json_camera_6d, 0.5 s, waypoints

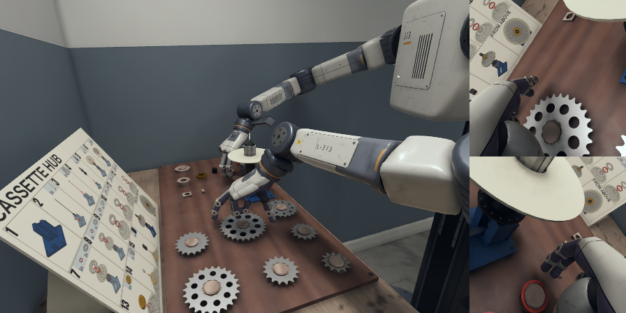R 3 52 856, 4 94 34, -67 28 -69, 54, tips 15 12 124, 24 81 125, 7 82 125, -10 40 66, -21 39 59. L 33 149 604, 7 94 34, 97 1 -24, 96, tips 15 13 123, 25 -135 107, 4 -130 119, -10 -40 66, -22 -39 59. Base. Camera 1210, -5 -94 -34
{"right": {"position": [0.003, 0.052, 0.856], "rotation": [0.743, 0.197, -0.639, -0.668, 0.275, -0.691], "gripper": 0.054, "thumb": [0.015, 0.012, 0.124], "index": [0.024, 0.081, 0.125], "middle": [0.007, 0.082, 0.125], "ring": [-0.010, 0.040, 0.066], "little": [-0.021, 0.039, 0.059]}, "left": {"position": [0.033, 0.149, 0.604], "rotation": [0.225, -0.346, 0.911, 0.972, 0.008, -0.236], "gripper": 0.096, "thumb": [0.015, 0.013, 0.123], "index": [0.025, -0.135, 0.107], "middle": [0.004, -0.130, 0.119], "ring": [-0.010, -0.040, 0.066], "little": [-0.022, -0.039, 0.059]}, "base": [0.000, 0.000, 0.000]}

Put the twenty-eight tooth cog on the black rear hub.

{"right": {"position": [0.003, 0.054, 0.857], "rotation": [0.743, 0.200, -0.638, -0.668, 0.276, -0.691], "gripper": 0.054, "thumb": [0.015, 0.012, 0.124], "index": [0.024, 0.082, 0.126], "middle": [0.007, 0.081, 0.125], "ring": [-0.010, 0.040, 0.065], "little": [-0.021, 0.039, 0.059]}, "left": {"position": [0.033, 0.149, 0.603], "rotation": [0.225, -0.347, 0.911, 0.972, 0.008, -0.237], "gripper": 0.096, "thumb": [0.015, 0.013, 0.123], "index": [0.025, -0.136, 0.105], "middle": [0.004, -0.130, 0.120], "ring": [-0.010, -0.040, 0.065], "little": [-0.021, -0.039, 0.059]}, "base": [0.000, 0.000, 0.000]}
